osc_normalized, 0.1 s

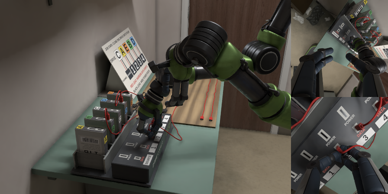R 565 54 87, 6 -20 -98, -66 -74 11, 0, tips 0 -4 140, 12 9 147, -12 -9 140. L 466 223 324, 27 -27 -93, 52 -77 37, 31, tips 0 25 146, 12 -24 147, -12 -24 147. Base. Camera 316 998 690, 24 -87 -43, -96 -26 -2

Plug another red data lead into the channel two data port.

[0.000, 0.001, 0.015, 0.000, 0.000, 0.000, 1.00, 0.000, 0.000, 0.000, 0.000, 0.000, 0.000, 0.000, 0.000, 0.000, 0.000, 0.000, 0.000, 0.000, 0.000, 0.000, 0.50, 0.000, 0.000, 0.000, 0.000, 0.000, 0.000, 0.000, 0.000, 0.000, 0.000, 0.000, 0.000]
